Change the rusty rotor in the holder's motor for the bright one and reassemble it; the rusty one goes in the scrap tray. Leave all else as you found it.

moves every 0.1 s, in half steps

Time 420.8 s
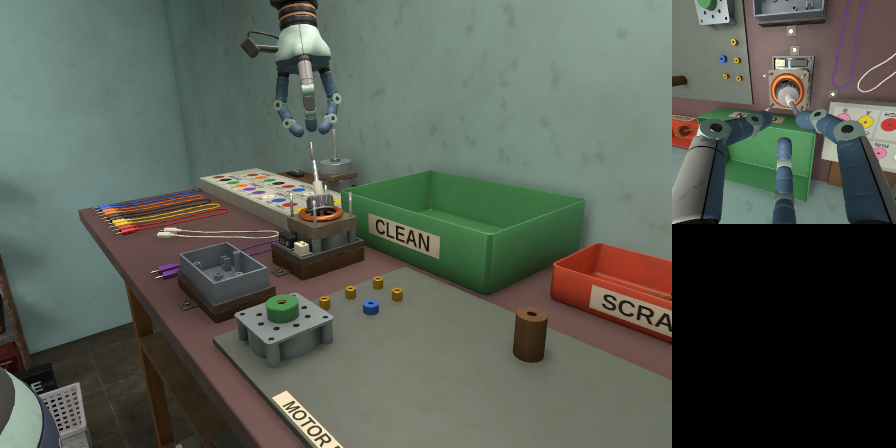C518 R491521443508596472491529595030t500477646i519512647m481512647e450441384

R491510542474502491500i500499500m500499500
R493508532481500494500
R494504519488500497500
hold
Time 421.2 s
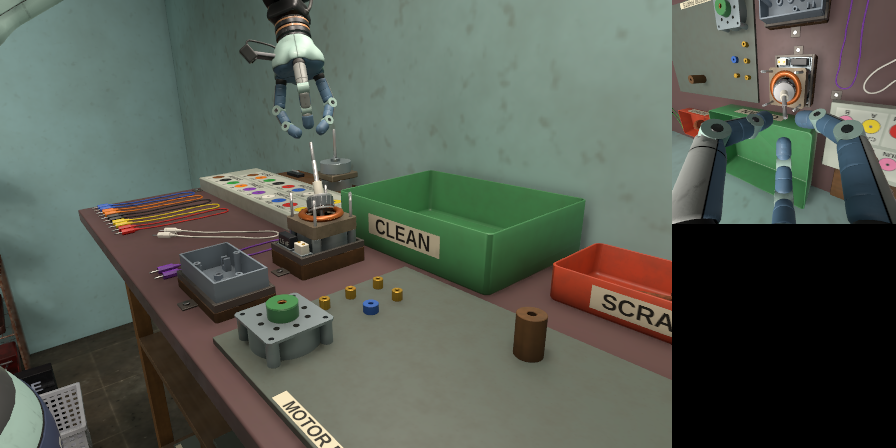C518 R489522449512590458494543590029t500478646i519511647m481511647e450456396

R500502500
hold
hold
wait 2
R500502500
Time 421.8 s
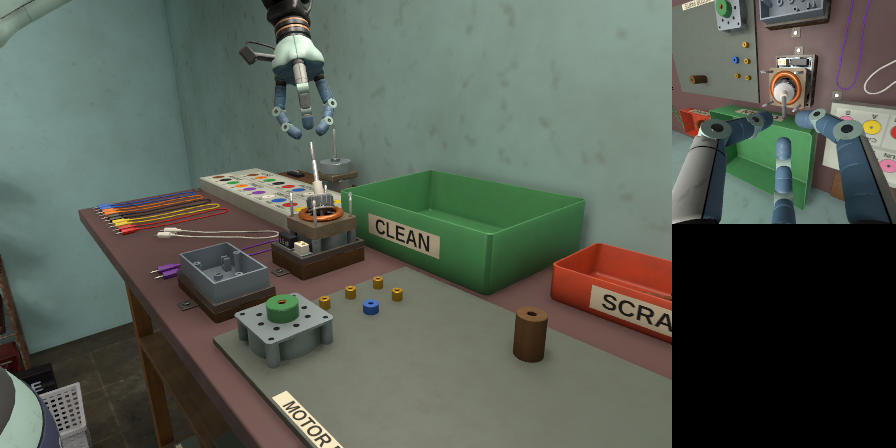C518 R489522449512590457494544590029t500478646i519511647m481511647e450456396

hold
hold
hold
R502514496
